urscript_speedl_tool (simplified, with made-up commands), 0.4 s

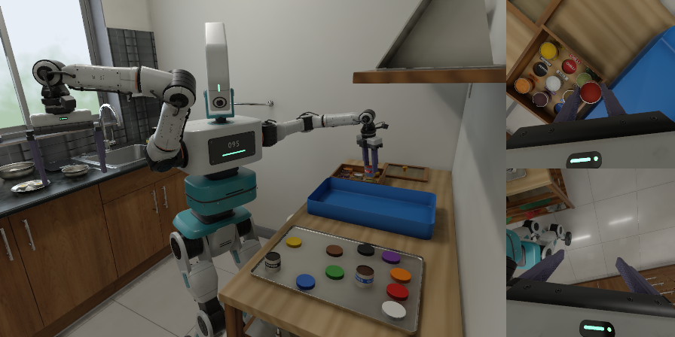R -486 255 757, 0 100 0, -79 0 -61, 128. L 560 487 1385, 17 98 5, 32 -1 -95, 49. Base. Camera 614, -1 32 95, 100 3 0

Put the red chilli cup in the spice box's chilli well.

right: speedl(in_tool([0.000, 0.000, 0.000, 0.00, 0.00, 0.00]), a=5)
right: rq_move(0)
left: speedl(in_tool([0.146, -0.141, 0.047, 0.01, 0.00, -0.04]), a=5)
left: rq_move(169)
set_base([0.000, 0.000, 0.000])
